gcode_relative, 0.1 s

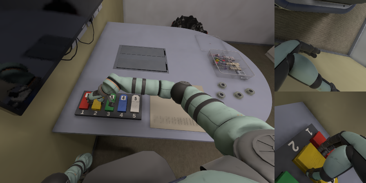R 489 80 792, 6 8 -99, 29 95 10, 40, tips 12 12 104, 16 65 105, 3 65 105. L 109 305 468, -79 60 -5, 8 19 98, 81, tips 13 10 103, 18 -89 104, 3 -90 105. Base. Head -17 46. Camera 151 -24 1326, 54 -21 -81, -29 -96 5

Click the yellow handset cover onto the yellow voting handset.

T1 G91 G1 X-0.1 Y0.3 Z-1.0 A-1.4 B0.5 C0.0 S25.0
